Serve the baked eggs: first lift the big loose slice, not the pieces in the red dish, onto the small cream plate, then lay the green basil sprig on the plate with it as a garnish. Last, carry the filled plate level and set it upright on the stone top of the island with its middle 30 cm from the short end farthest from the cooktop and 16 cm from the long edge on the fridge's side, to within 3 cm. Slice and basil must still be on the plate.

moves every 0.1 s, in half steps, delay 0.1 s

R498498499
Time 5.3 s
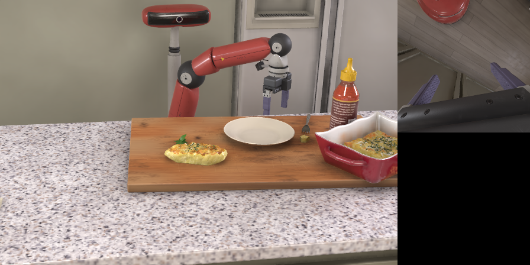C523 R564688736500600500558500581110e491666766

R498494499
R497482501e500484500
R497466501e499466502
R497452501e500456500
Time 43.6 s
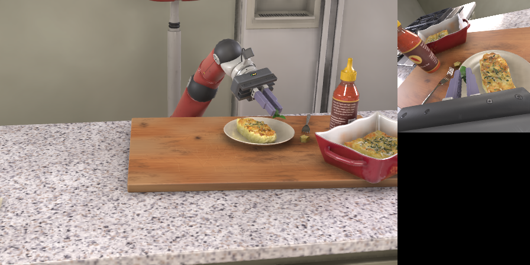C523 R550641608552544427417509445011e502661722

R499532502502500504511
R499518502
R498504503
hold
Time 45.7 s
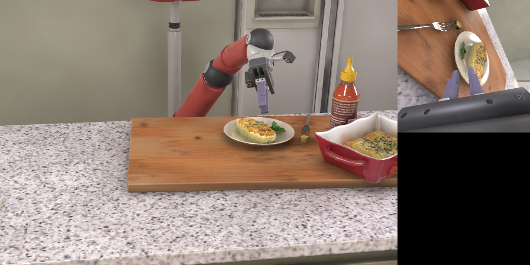C523 R543644624499556417474420446019e515655743

R494502513494496529500
R496500507
R496498502500500504500
hold
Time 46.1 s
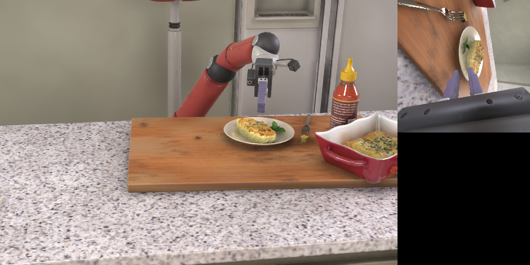C523 R541644627490550414494413450019e517654749

hold
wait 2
R497500501
R497502498
hold
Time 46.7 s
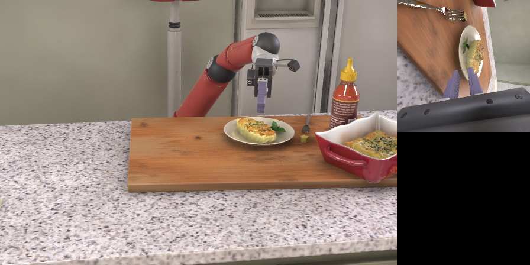C523 R541644627490550414494414450019e517654749

hold
R499498502
hold
R497502493
R494510482
R495516474
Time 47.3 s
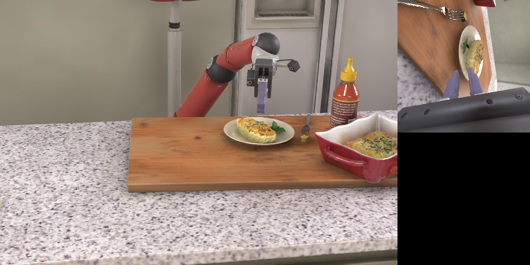C523 R541645626490550414494414450019e517654749

R495516471
R495514471
R494514472
R495512478
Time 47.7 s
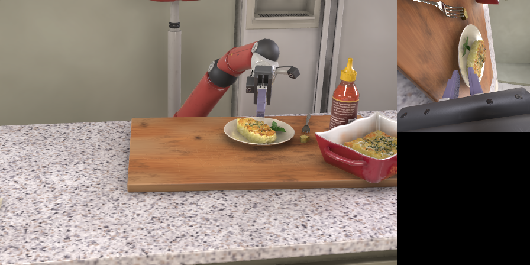C523 R540648620490550414494414450019e518657744

hold
hold
hold
R499500502500500500481
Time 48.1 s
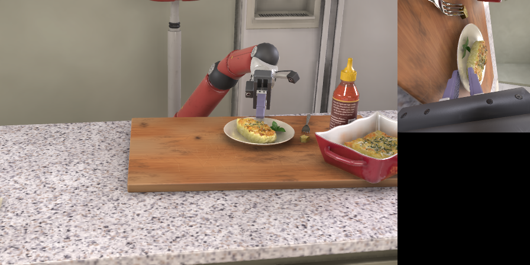C523 R540650618490550414494414450019e519658742

hold
hold
R497496501
hold
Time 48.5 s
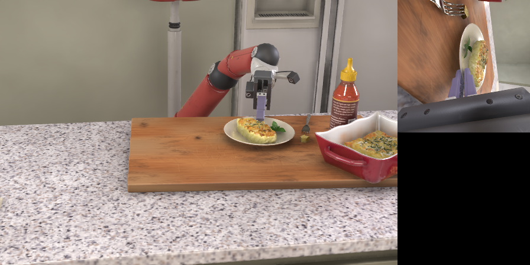C523 R540650618489550414494414450005e519658742

hold
R494484501497500501500
R488460500496500500500
R466446498493500500500
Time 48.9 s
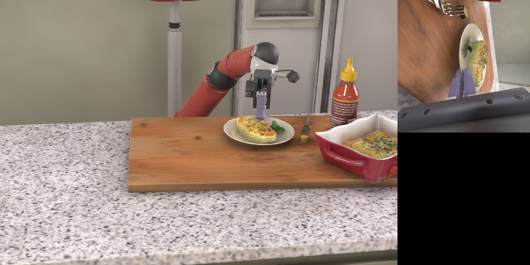C523 R540649618489551415494414450005e518658741

R434450496
R407464494
R394482493
R389496492496500500500
